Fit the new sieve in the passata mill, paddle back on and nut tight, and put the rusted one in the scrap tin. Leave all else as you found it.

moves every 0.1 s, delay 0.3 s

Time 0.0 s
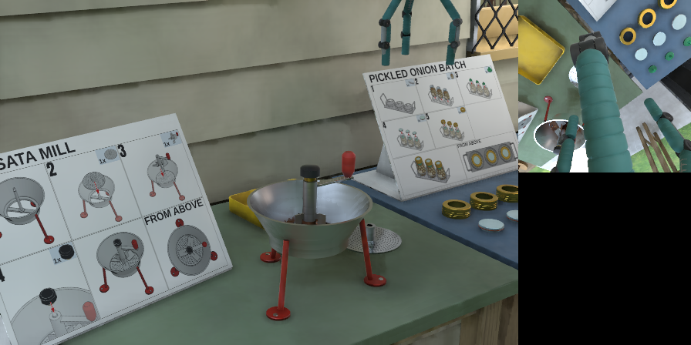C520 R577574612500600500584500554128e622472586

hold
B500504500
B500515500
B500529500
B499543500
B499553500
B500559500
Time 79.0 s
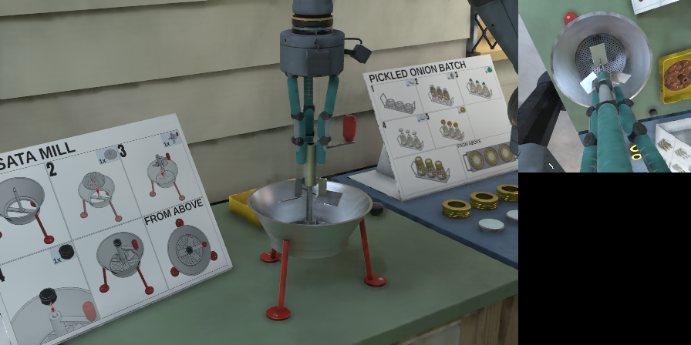C520 R523597537500600500410500543022e581517536

R500518500
R500524500
R500525500
R501521499
R501516500
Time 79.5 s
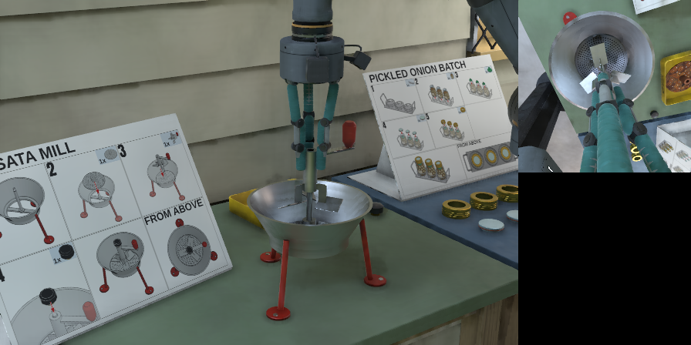C520 R523601537500600500410500543022e580517536

R501511500
R500509500
R500505500
hold
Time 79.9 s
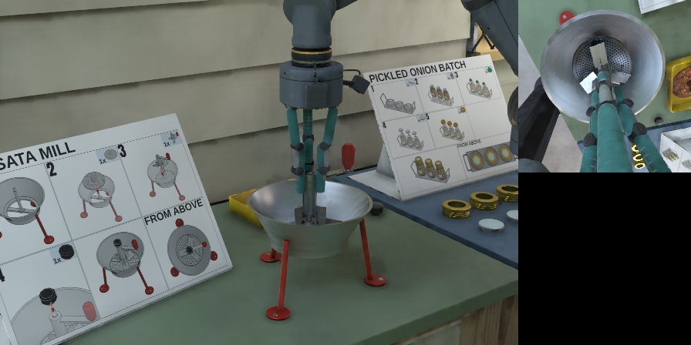C520 R523611537500600500410500543022e578518536

hold
hold
R500501500
R500503500
R500499500
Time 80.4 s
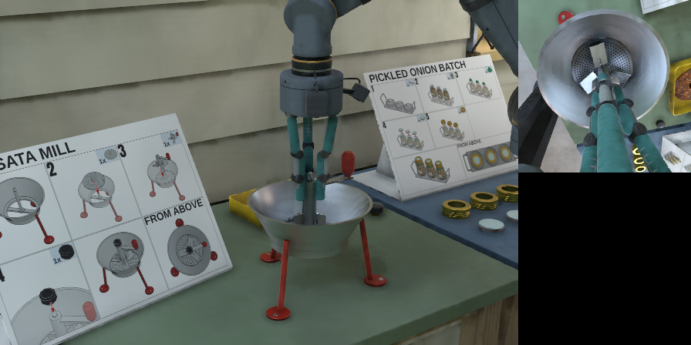C520 R523613537500600500410500543022e578519536

hold
hold
hold
hold
R500500500
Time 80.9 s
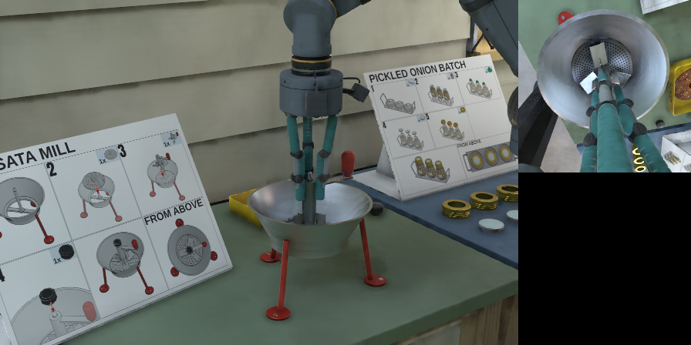C520 R523613537500600500410500543022e578519536

R500500500500500500511
hold
hold
hold
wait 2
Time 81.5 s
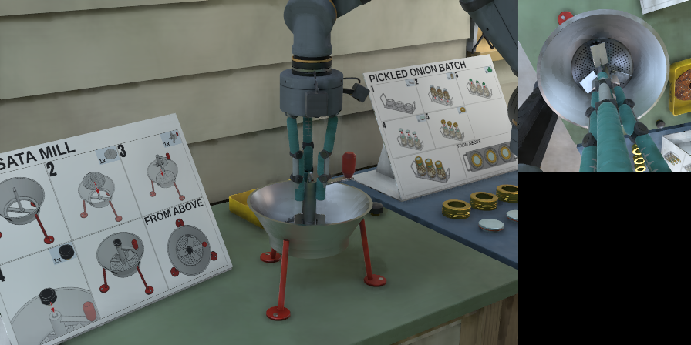C520 R523613537500600500410500543028e578519537

R500490500500500500509
R500478500500500500523
R501468500500499500500
R501463501
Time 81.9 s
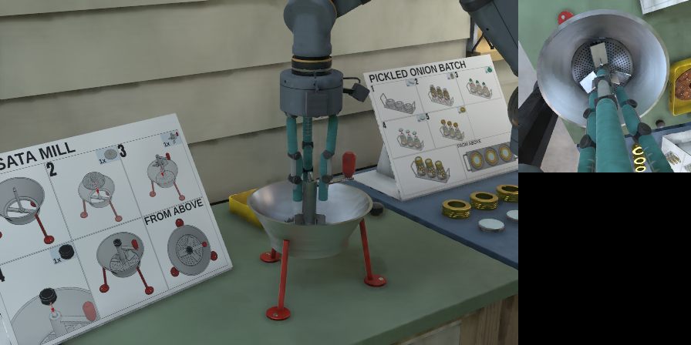C520 R523612537500600500410500543035e578518537

R503462506500497500500
R507464513500496500500
R513477526500495499500
R519493537500495499500
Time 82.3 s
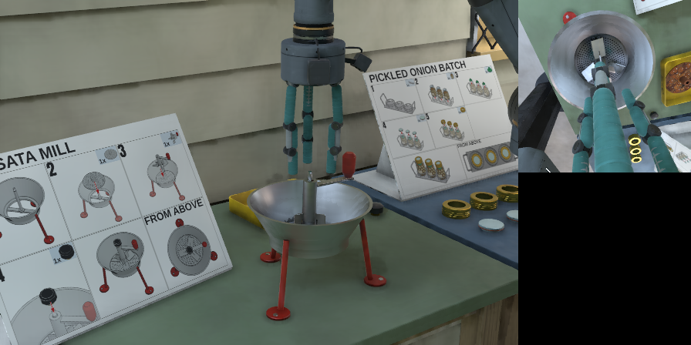C520 R523598537500600500409500542056e581517536

R521509542500494499500
R522519543500494500500
R521525541500494500500
R521527541501494500500
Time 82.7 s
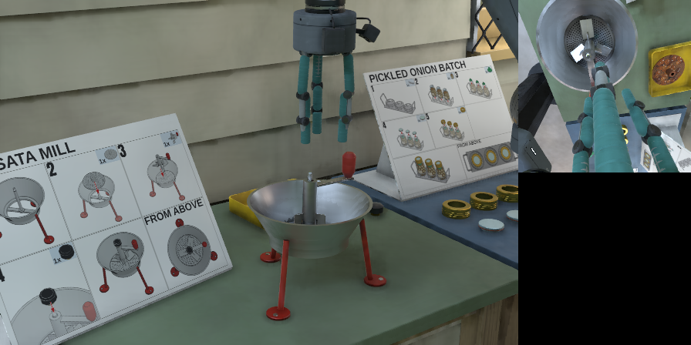C520 R529591549500600500406500535056e587514542

R521529540501494500500
R521529539500494500500
R521529540500494500500
R521529541501494500500
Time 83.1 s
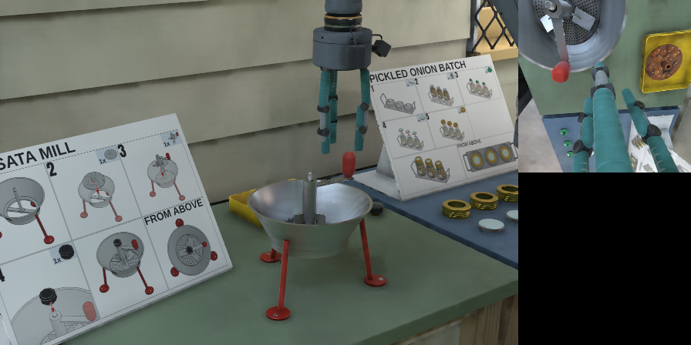C520 R538602567500600500403500526056e593513551

R521529540501494500500
R520529540500494500500
R520530540500495500500
R520531540501495500500
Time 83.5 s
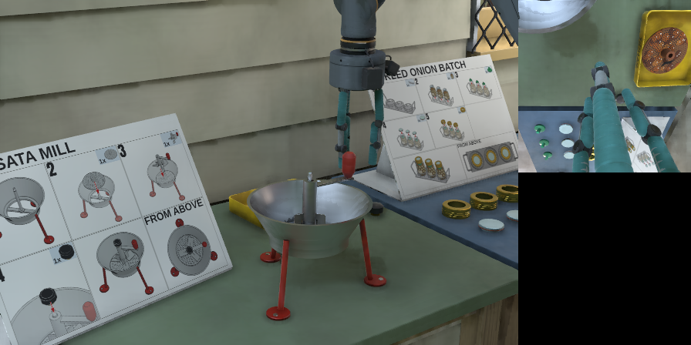C520 R547615584500600500401500516056e595515561

R520531538501494501500
R519532537501494501500
R517532533501495500500
R514530526500495500500
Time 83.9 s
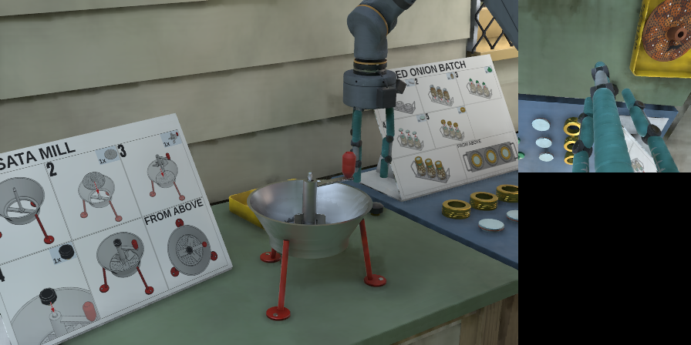C520 R556630603500600500400500507056e595521577

R508524516
R504518508501498501500
R501509502
R500503500
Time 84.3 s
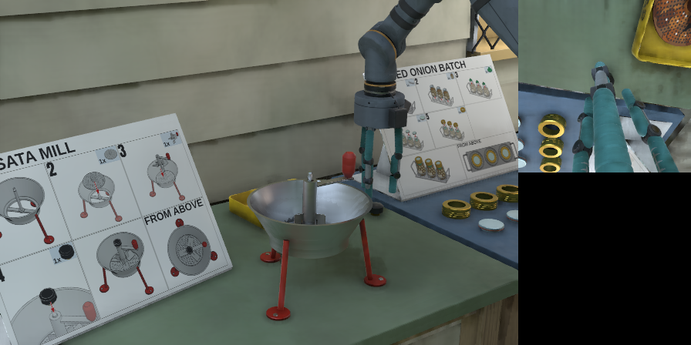C520 R562641614501600499400501500056e595526586

hold
hold
R500508500500500500494
R500516500
R500519500
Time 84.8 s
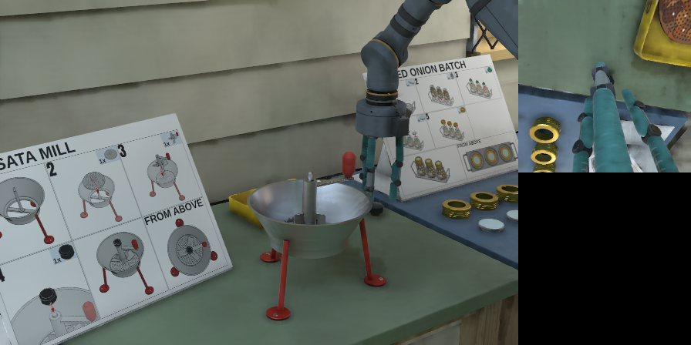C520 R562645615500600500400500499056e594529589

R500516500
R500509500
hold
hold
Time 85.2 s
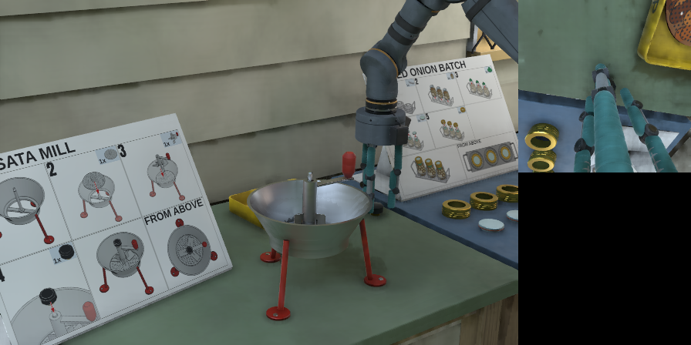C520 R562650615500600500400500499050e592532591

R500500500500500500475
R500500500
hold
hold
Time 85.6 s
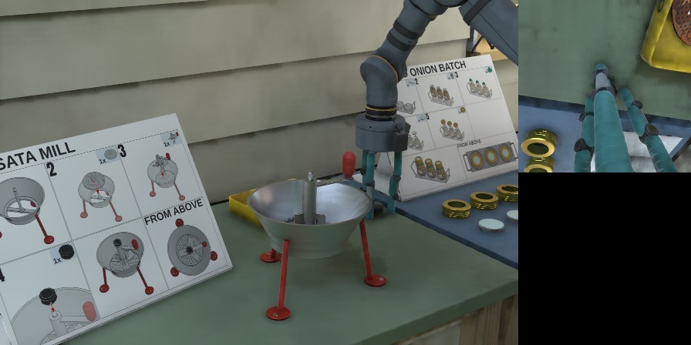C520 R562653615500600500400500499050e591533591

hold
hold
hold
hold
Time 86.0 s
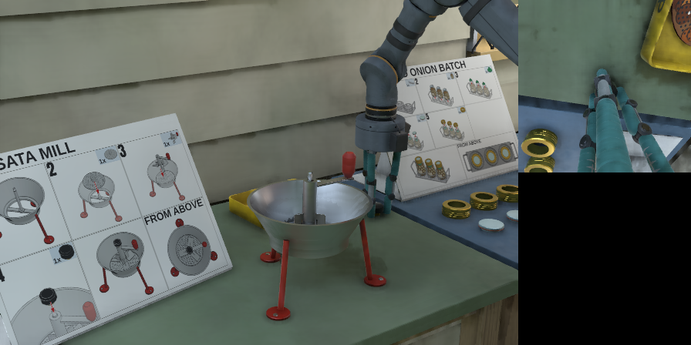C520 R562653615500600500400500499033e591533591

R500500500500500500490
hold
hold
hold
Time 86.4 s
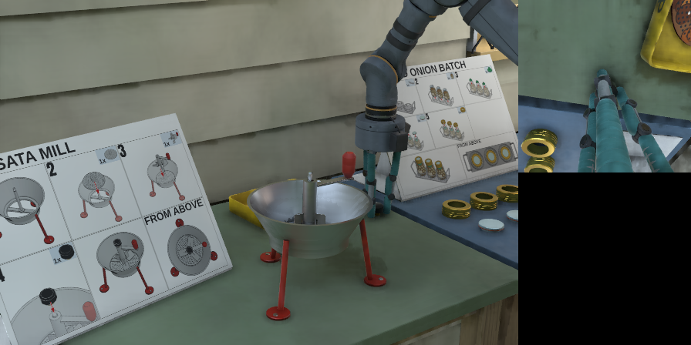C520 R562653615500600500400500499032e591533591

hold
R499489498500499500500
R497478495500497500500
R493470485500494500500
R487466475500492499500
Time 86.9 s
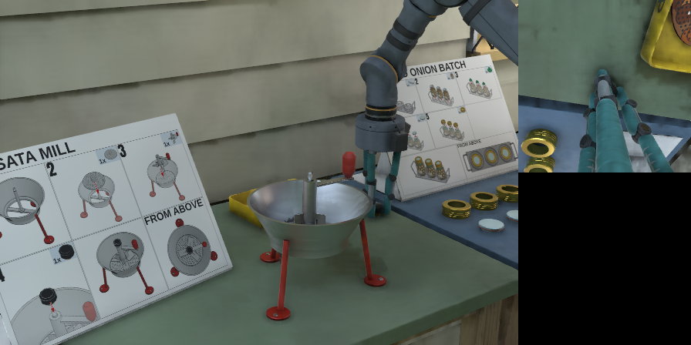C520 R562652615500600500400500499032e591533591

R483465468500490499500
R481465463500489499500
R481466461499489499500
R480467460499489500500
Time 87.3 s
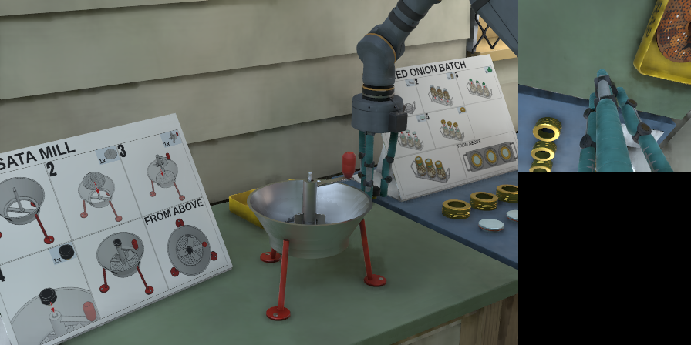C520 R558639608499600501401500489032e593526584

R479468461499489500500
R479468460499489500500
R479468459500489499500e496492471
R479468459500489499500
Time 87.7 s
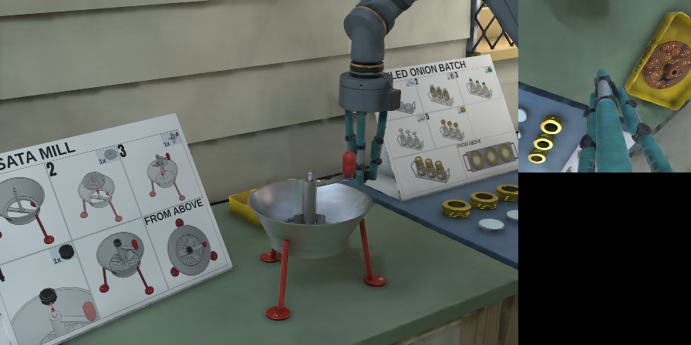C520 R550625591499600501404500473032e595519571

R479468460500489500500
R480469461499489500500
R480469461499489500500
R478469460500489500500
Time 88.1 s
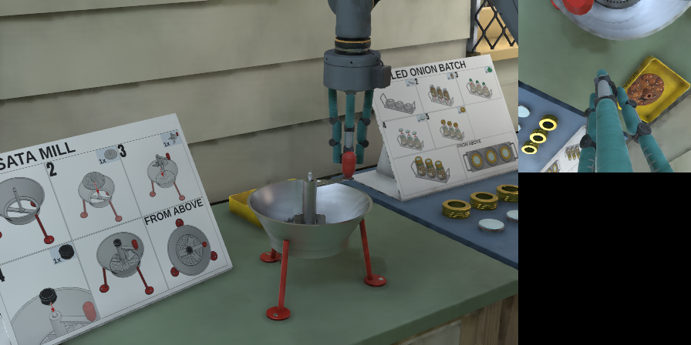C520 R540609572500600501410500456032e594514556

R478471458500489500500
R478475457500489499500
R478483458500490499500
R479493461499490500500
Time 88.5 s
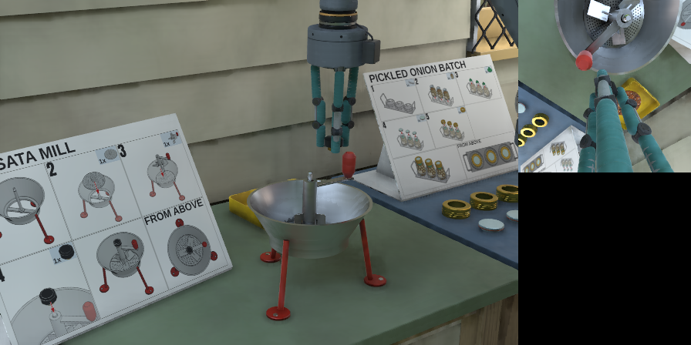C520 R533597557499600500417500444032e592514550

R485509472499492500500
R491520484500494501500
R496522493500496501500
R499517498
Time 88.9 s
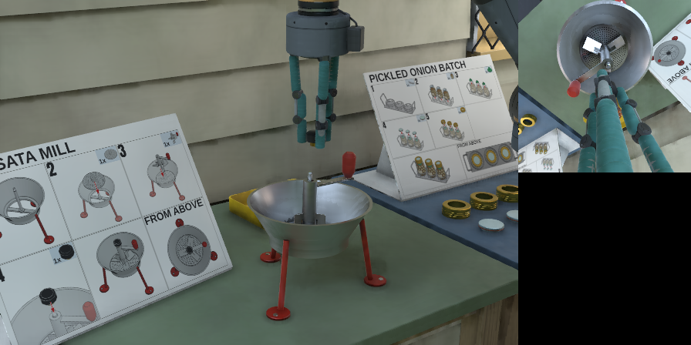C520 R524591540500600500427500432032e584516541

R500509500
hold
hold
hold
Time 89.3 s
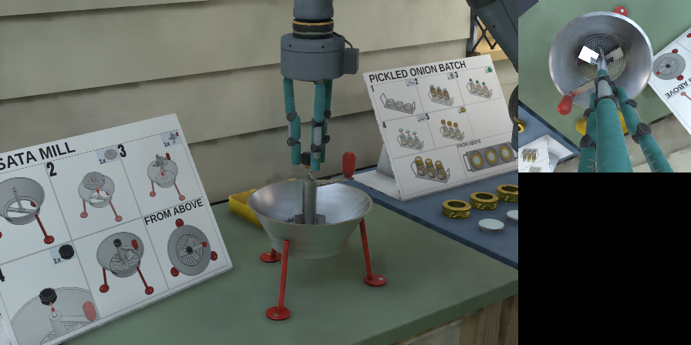C520 R523599537500600500430500429032e581518539

R500501501
R499503501
R499505501
R500505500
R500505500
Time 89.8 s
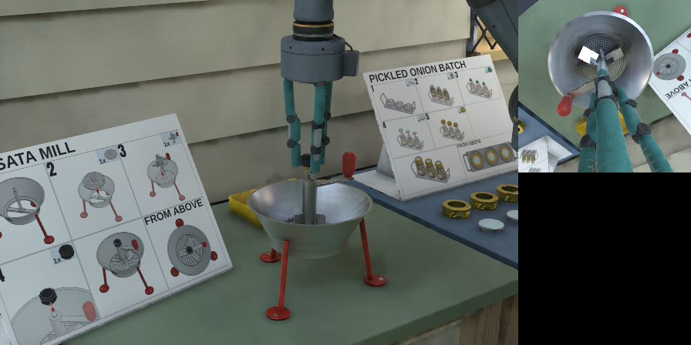C520 R523600537500600500430500429032e581518539

R500505500
R500505500
R500504500
R500504500
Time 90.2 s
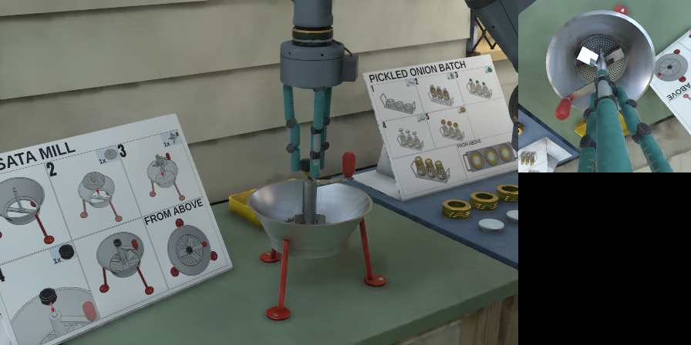C520 R523602537500600500430500429032e581518539

R500500500
hold
hold
hold
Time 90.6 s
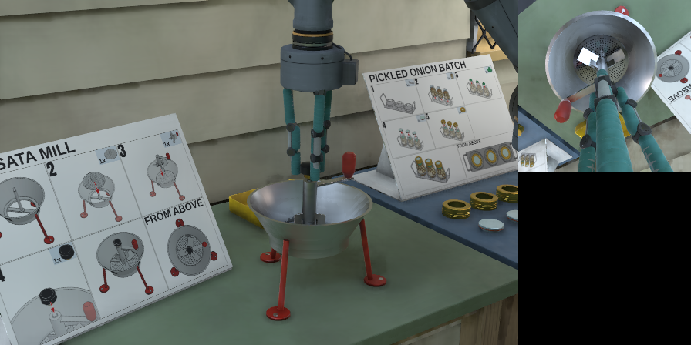C520 R523603537500600500430500429032e580518539

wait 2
R499500500500524500500
R499500500500549500500
R499501500500558500500
R500501500500559500500
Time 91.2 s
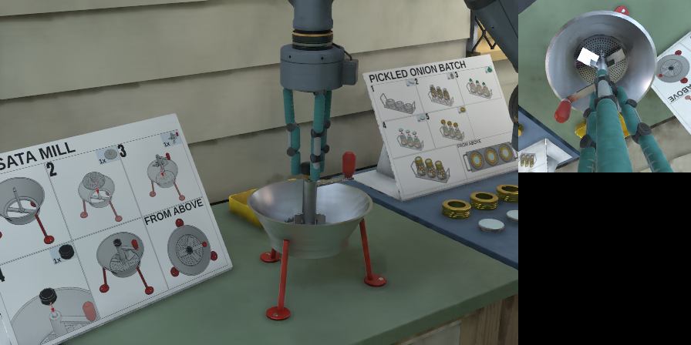C520 R523603537500600500421500439032e581518539

R500501500500560500500
R500501500500560499500
R500501500500559499500
R500501500500560500500
